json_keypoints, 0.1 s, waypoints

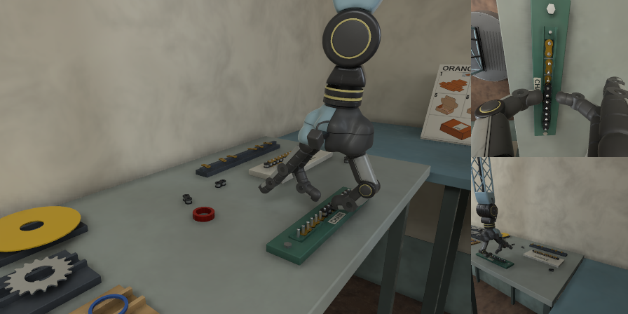R 482 1 899, 8 1 -100, 100 6 8, 21, tips 0 -24 158, 30 111 168, 0 21 160, -30 118 163. Camera 221 524 1159, 65 -70 -30, -74 -68 0
{"arm": {"points": [473.2, -0.1, 1018.6, 461.6, -0.6, 897.4, 502.9, 1.9, 900.5], "thumb": [0.0, -23.6, 158.4], "index": [30.3, 110.9, 168.2], "middle": [0.0, 21.2, 160.4], "ring": [-30.3, 117.8, 163.1]}}

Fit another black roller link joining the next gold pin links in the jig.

{"arm": {"points": [502.5, 12.1, 1034.0, 490.5, 9.9, 912.7, 532.3, 18.2, 915.9], "thumb": [0.0, -24.3, 158.5], "index": [30.3, 116.8, 163.2], "middle": [0.0, 22.0, 160.3], "ring": [-30.3, 123.3, 158.2]}}
